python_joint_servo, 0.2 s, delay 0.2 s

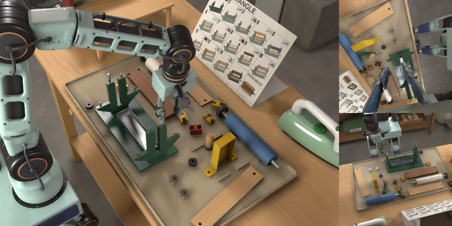R joints 4 4 -14 108 11 69 72, 415 -73 259, 2 16 -99, -100 6 -1, 42. Torso joints 367. Base. Camera -9 -695 1112, 37 55 -75, 83 -56 0
arm.servo_j([0.071, 0.076, -0.242, 1.894, 0.189, 1.207, 1.249])
arm.gripper.move(0.042)
torso.move(0.367)
base.move(0.000, 0.000, 0.000)

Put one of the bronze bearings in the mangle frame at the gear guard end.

arm.servo_j([-0.070, 0.074, -0.120, 1.919, 0.191, 1.158, 1.425])
